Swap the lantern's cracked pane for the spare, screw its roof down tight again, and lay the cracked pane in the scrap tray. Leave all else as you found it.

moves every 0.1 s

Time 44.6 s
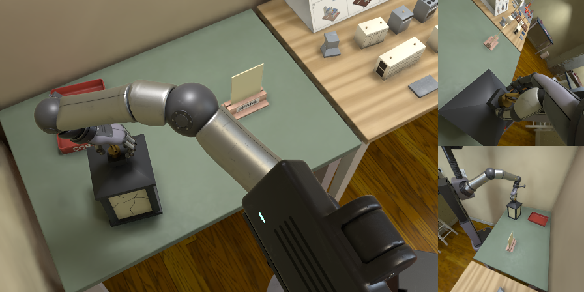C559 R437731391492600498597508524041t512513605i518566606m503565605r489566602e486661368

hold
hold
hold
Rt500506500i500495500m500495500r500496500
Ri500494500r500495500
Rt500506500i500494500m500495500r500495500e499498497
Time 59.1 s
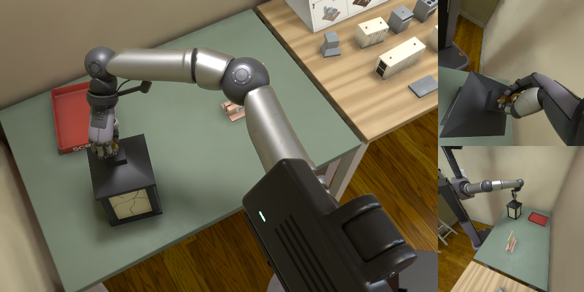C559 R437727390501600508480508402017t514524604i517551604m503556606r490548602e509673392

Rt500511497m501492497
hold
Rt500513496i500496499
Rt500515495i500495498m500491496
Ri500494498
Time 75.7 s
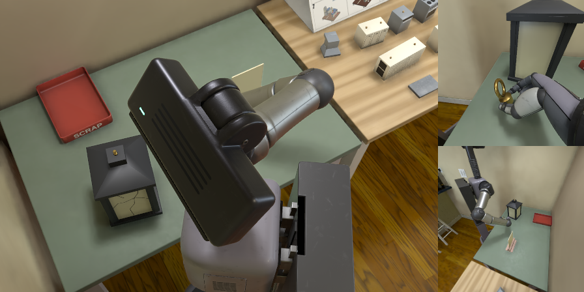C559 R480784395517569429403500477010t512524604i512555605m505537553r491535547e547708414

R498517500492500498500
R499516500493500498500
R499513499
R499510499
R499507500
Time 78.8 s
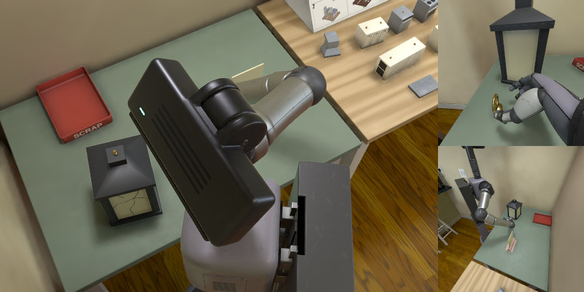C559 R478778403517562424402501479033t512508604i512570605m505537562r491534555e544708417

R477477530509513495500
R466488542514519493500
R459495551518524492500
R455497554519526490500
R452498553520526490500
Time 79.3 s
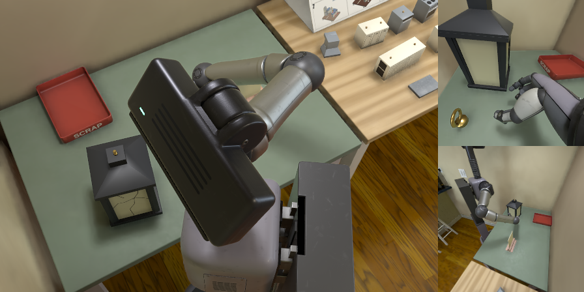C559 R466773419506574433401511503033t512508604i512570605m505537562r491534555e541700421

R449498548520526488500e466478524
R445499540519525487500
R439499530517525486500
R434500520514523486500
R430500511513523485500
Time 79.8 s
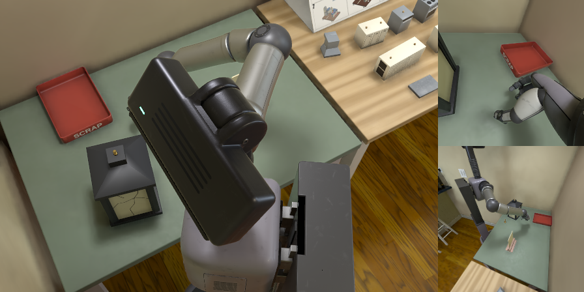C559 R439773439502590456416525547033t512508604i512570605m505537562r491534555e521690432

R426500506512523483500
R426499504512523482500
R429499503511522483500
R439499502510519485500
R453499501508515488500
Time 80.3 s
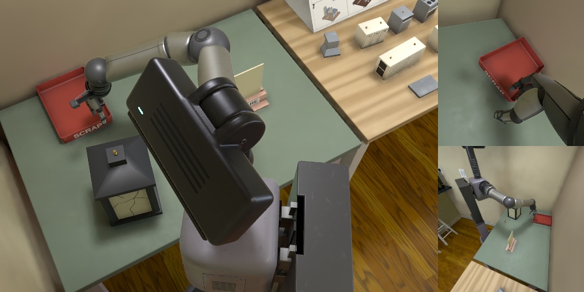C559 R409773442513594467443534575033t512508604i512570605m505537562r491534555e488698435

R469499500505510491500
R485499499
hold
R500499499501501500500
hold
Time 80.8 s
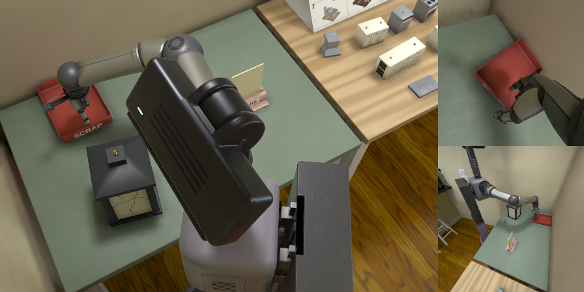C559 R401773442518594470453535581033t512508604i512570605m505537562r491534555e477700432

hold
hold
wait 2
R502499500
hold
R502499499
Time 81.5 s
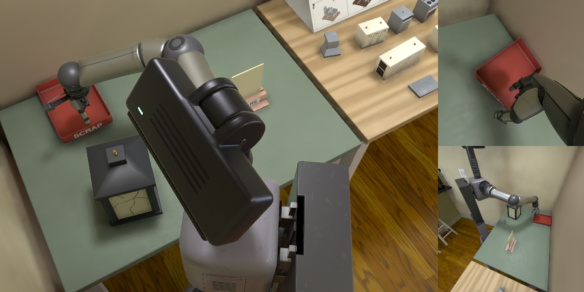C559 R401773443517594470454534582033t512508604i512570605m505537562r491534555e477700432

hold
hold
hold
Ri500501500
Rt501496501i501505501m500501508r500499504
Rt501490501i503512501m499506525r500499518
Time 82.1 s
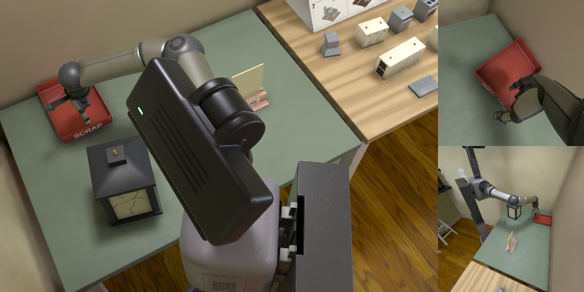C559 R401773442517594470454534582038t512505605i513574606m505537568r492533558e477700432

Rt500485499i505514499m498528538r498519540
Rt500486498i504512498m499546532r498547542
Rm499541516r498556525
Rm500527503r500537506
Rm500513500r500516498
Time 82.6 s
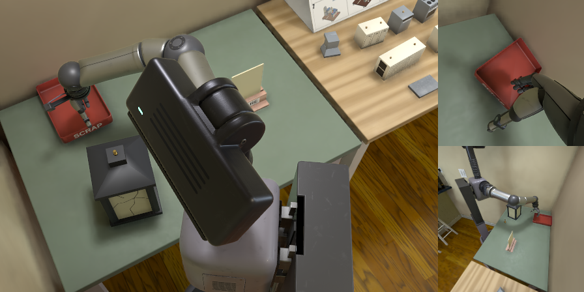C559 R401773442517594470454535582081t513489603i517589604m503586605r489587603e477700432

Rm500506500r500505499
R500502499t500507501i500492501m500490500r500494499
R500509498t500512501i500488501r500489500
R501517498500499500500t500515501i500489500m500489500r500489500
R501521498t500512500i501494499m500490500r500489500
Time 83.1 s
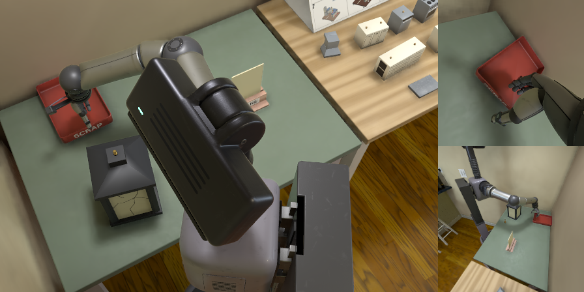C559 R401777442518594470453535581061t513503605i517576606m504577606r489577602e476700432

R501522498t500505500i501499499m500495500r500495500
R501523497t500504500i500496500m500496500r500495500
R501520496t500502500i500496500r500498500
R503514494501499501500t500507500i500498500m500498499e500508499
R504508492501500501500t500501500i500498500m500499500
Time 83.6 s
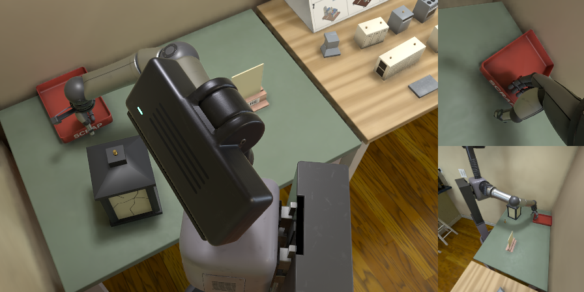C559 R402786441517594471452534581049t513510605i518572605m504571605r489571602e474703431

R505503490t500499500
R505500487500503500500
R504499485500505500500
R503499484500507500500
R502499484500507500500
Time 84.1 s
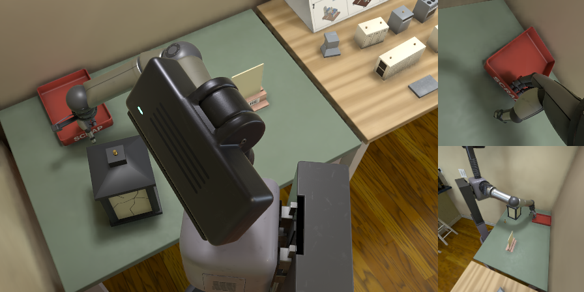C559 R404786435515594470457534584050t513508605i518571605m504571606r489571602e476704431

R502499484500508500500
R502499484500508500500
R502499483500508500500
R502499484500507500500
R501498488500506500500
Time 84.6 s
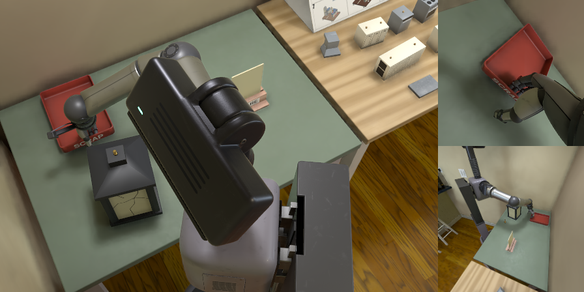C559 R404786428512594468468534588050t513508605i518571605m504571606r489571602e475704431

R500496495
R498490502
R498481504
R498471504500499500500
R498464501500495501500
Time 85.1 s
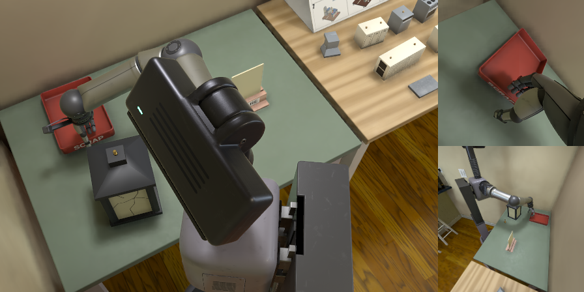C559 R403779429511594468469534589050t513508605i518571605m504571606r489571602e476702431

R497458498501488503500
R495455493502477505500
R494453489504468507500
R493452486504462508500
R493451485504460509500
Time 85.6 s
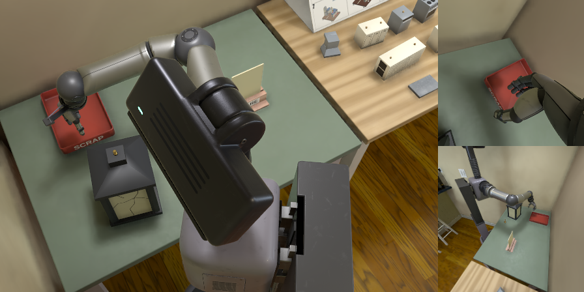C559 R401759426514596477433526569050t513508605i518570605m504571606r489571602e483696434

R492451485504460509500
R493451485505460509500
R493451485505459509500
R493451485504459509500e509496502
R493451486504459509500e504497502
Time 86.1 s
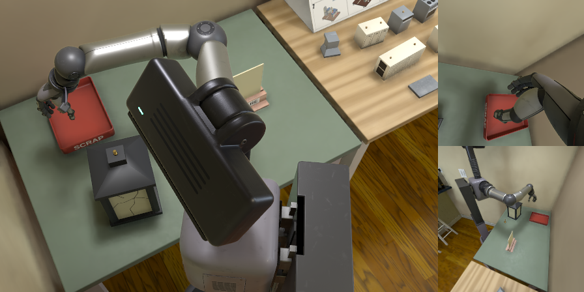C559 R398738420510599492402511518050t513508605i518570605m504571606r489571602e490692435

R493453487504461509500e500497501
R494456488504464508500e496496499
R495463489504469507500
R496471491503476505500
R497481494502484503500
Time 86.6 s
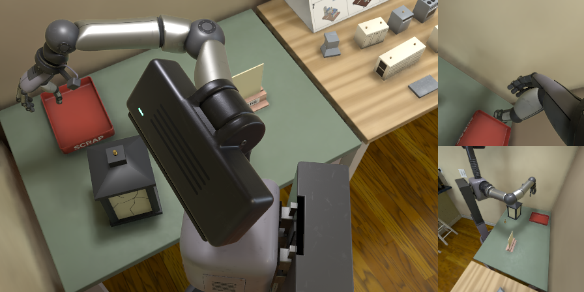C559 R395721416501600500405501470050t513508605i518570605m504571606r489571602e488691435

R499490496501492502500
hold
R500498498500499500500
R500499499
hold
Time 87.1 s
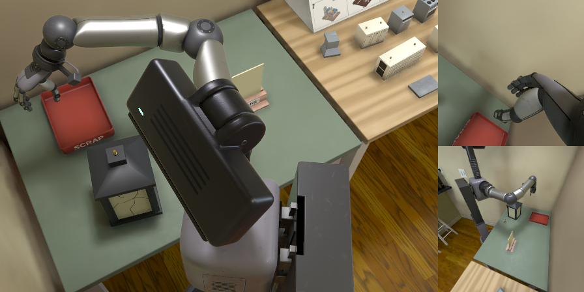C559 R394720416500600500406500465050t513508605i518570605m504571606r489571602e488691435

hold
hold
B499501500
B495504498
B485512495
B474521492
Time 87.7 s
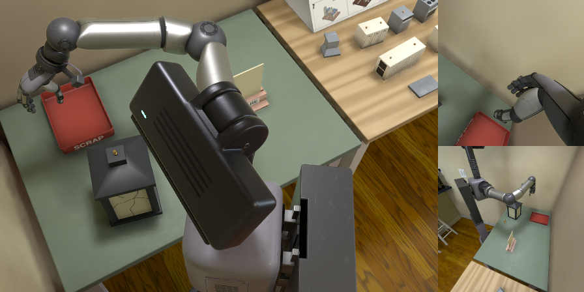C559 R396721415501600500406500466050t513508605i518570605m504571606r489571602e491691433

B464529489
B458534487
B454538485
B454538485
B457536486
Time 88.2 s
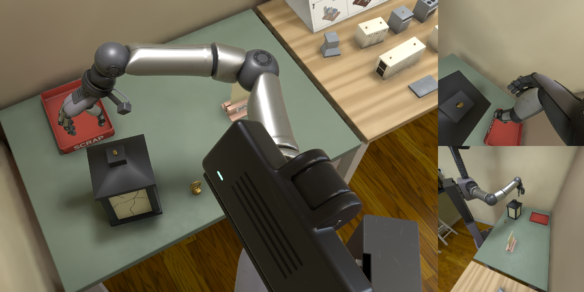C559 R425720397500600500404500471050t513508605i518570605m504571606r489571602e516691413

B462531488
B470524490
B480516493
hold
hold
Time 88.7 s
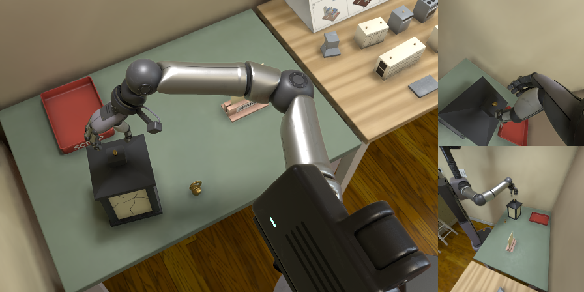C559 R438719388500600500403500474050t513508605i518570605m504571606r489571602e532691400

hold
hold
hold
hold
hold
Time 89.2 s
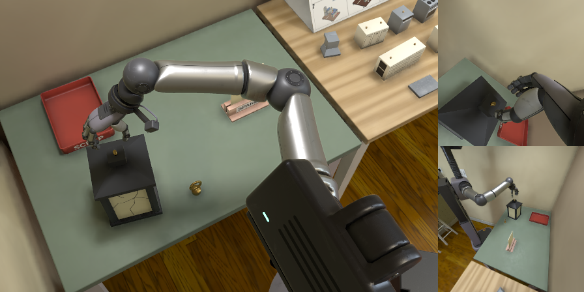C559 R437720389500600500403500474050t513508605i518570605m504571606r489571602e531691400

hold
R500507499t500498500i500502500m500502500r500502500
R501515497500499500500
R502523496
R502526497
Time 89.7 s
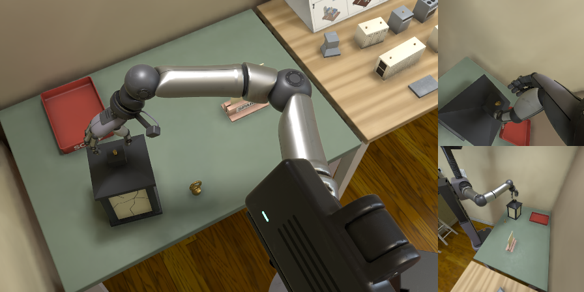C559 R437725389500600500404500473053t512507605i518572605m504573606r489573602e532691400

R501527498
R500525498
R500523498
R500519499
R500512499
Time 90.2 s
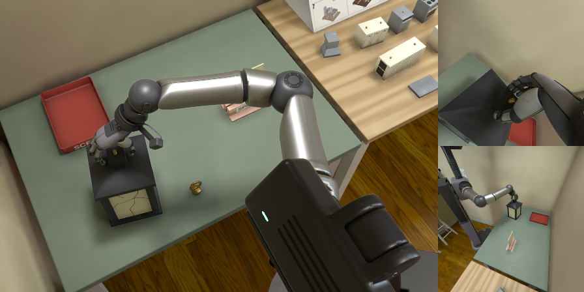C559 R437736388500600500404500473053t512507605i518572605m504573606r489573602e533693400

hold
hold
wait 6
Rt500505500i500496500m500495500r500495500
hold
Rt500505500i500496500m500495500r500495500
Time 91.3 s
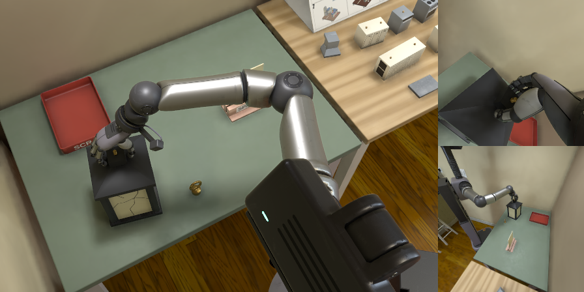C559 R437737388500600500404500473047t513510605i518569605m504569606r489570602e533693400

Rt500504500i500495500m500495500r500495500
Rt500504500i500495500m500494500r500495500
Rt500504500i500495500m500494500r500495500
R500499499t500504500i500495500m500497500r500495500
R500499499i500497499m500498499
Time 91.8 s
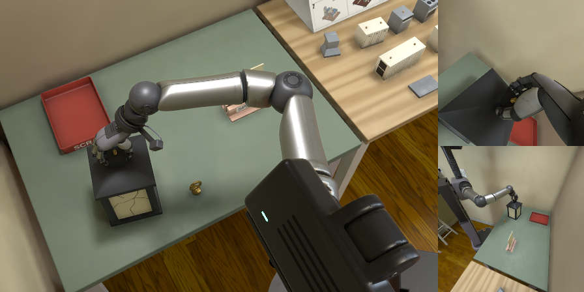C559 R437737388500600500404500473038t513513605i518563606m504563606r489563603e533693400

Rt501515497i500492498m500495498r500498499
Rt502526493i500487497m500492497r500496499
R501494499t502529492i499485497m500491498
R500485499t502529491i499484496m500490497
R500473499
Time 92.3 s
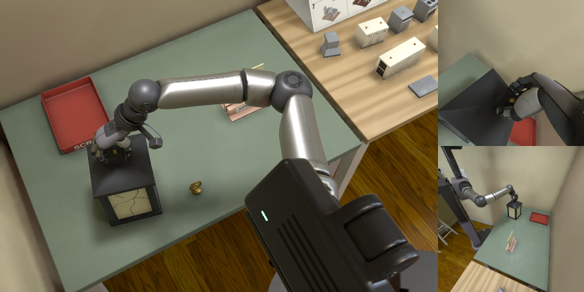C559 R437734388500600500404500473034t513516604i517562605m503563605r489563602e533693400

R500464498
R501459498r501496499
R501457499
R501460499
R500467499
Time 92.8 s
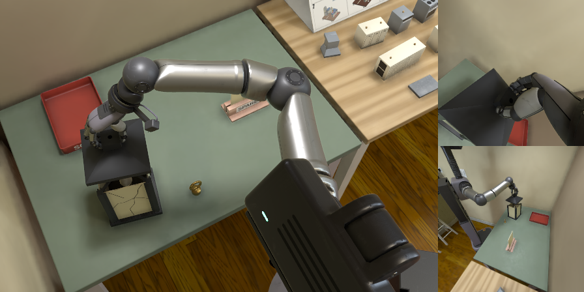C559 R437717388500600500404500473034t513516605i517562605m503562605r490562602e531690400

R500477498
R500487499
hold
R500498499
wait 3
R509499505t500528491
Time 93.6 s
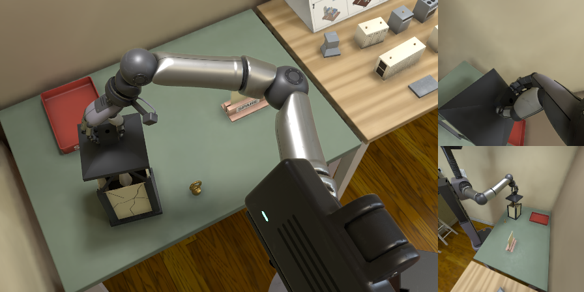C559 R437713388500600500404500473034t514516605i517562605m503562605r490562602e530689400

R518500512
R531500522500499500500
R541500529
R549500535
R553501538500499500500
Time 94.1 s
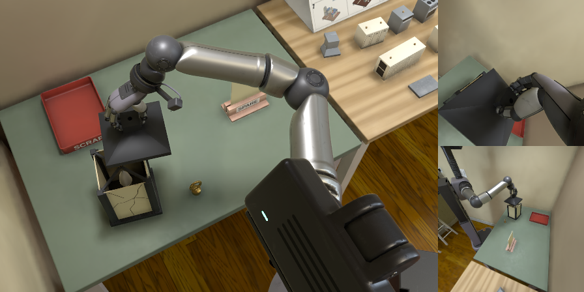C559 R448713397500600500404500472034t513516605i517562605m503562605r490562602e543691400

R551506538
R547512537500499499500e537505493
R539521534500499499500e529504493
R532530532e523502494
R523541529500499499500
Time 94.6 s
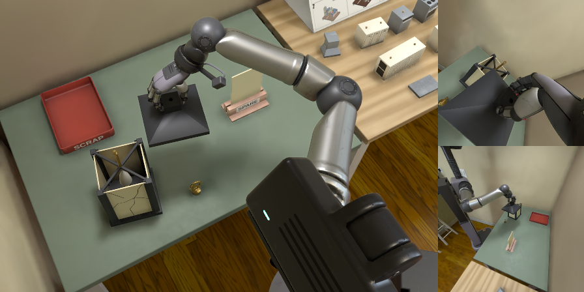C559 R470720415500600500404500471034t513516605i517562605m503562605r490562602e558694397

R515549526
R508557523
R504562522501499500500
R503565521
R502565521500499500500
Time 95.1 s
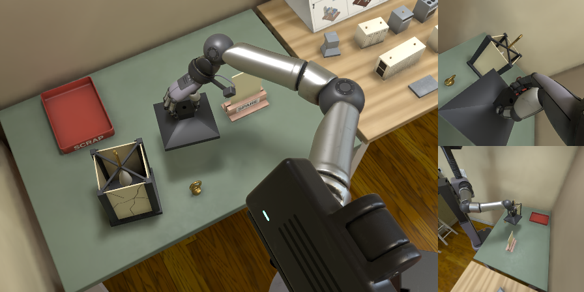C559 R475746426501600499405501469034t513516604i517562605m503562605r490562602e558695397

R502562519t499528491m501490498r500496499
R502557517
R502550512501499500500
R501543507
R500535502
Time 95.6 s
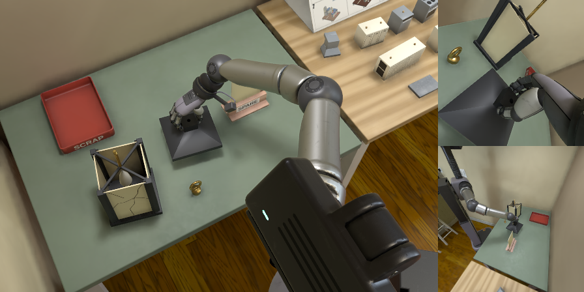C559 R475771433501600499405500468034t512516604i517562605m504563606r489563602e547696399

R500527500
R500519499
R500513499
hold
hold
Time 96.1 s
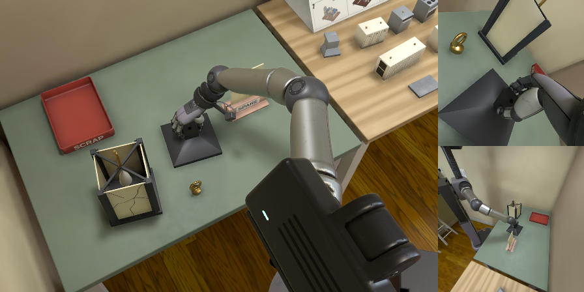C559 R475780433501600499405500468034t512515604i517562605m504562606r489563602e542697400

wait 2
R500500499t500515497i500492499m500495499r500498500
Rt500501500i500500501m500499500r500500501
Rt500499500i500502500m500502500r500502500
Rt500498500i500503500m500503500r500503500
Rt500497500i500504500m500504500r500504499
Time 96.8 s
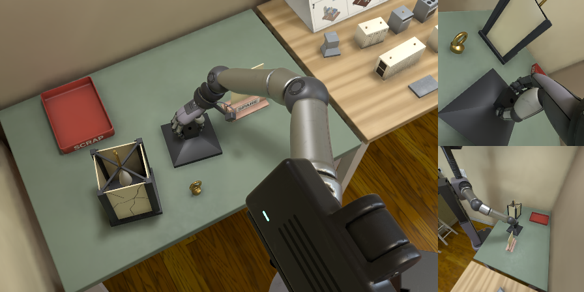C559 R476780433501600499405501468040t512513605i517565605m504565606r489565602e542697400

Rt500492500i500507500m500507500r500507500
Rt501494500i500505500r500505500
Rt501497500m500503500
Rt501500500
Rm500500499
R500494499t500501500
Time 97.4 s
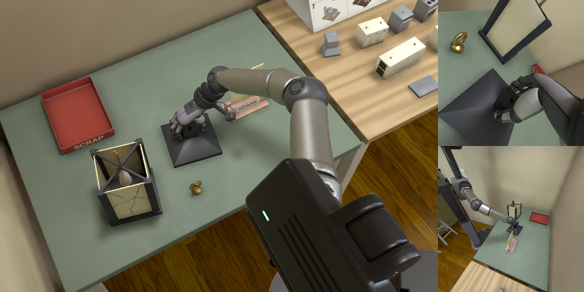C559 R475780433501600499405501468051t513507605i517571606m504571605r489571602e542697400

R500486499
R500478499
R501475499
R500479499
R500488499
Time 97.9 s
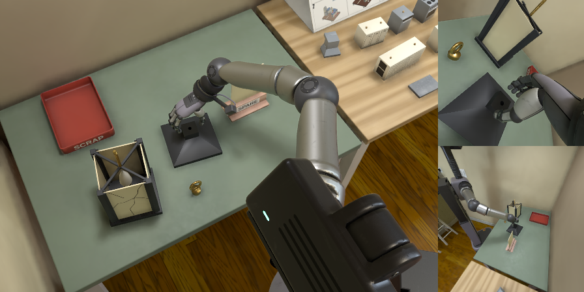C559 R476773433501600500405500468051t513508605i517571606m504571605r489571602e546696400

hold
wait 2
Ri500501500
Rt500496501i501506501m500503501r500495499
Rt500489500i502512500m500509501r501477490
Rt500485499i502513499m501515500r502464471
